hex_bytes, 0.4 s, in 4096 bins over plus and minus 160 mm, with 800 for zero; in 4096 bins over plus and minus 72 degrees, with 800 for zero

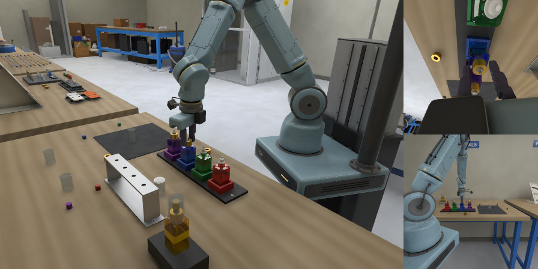R -27 351 787, 0 100 1, -57 0 -82, 31. Base. Camera 448, 1 40 92, 100 -2 0

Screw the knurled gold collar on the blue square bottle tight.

7DB8287FE8057FA6B0CAA800800800
